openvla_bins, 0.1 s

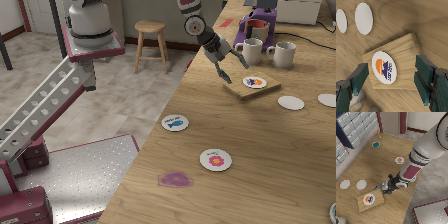R 251 -149 1123, 66 60 46, -75 56 34, 68. Camera 630, -2 -82 -58

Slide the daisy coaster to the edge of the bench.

122 137 113 128 134 128 144
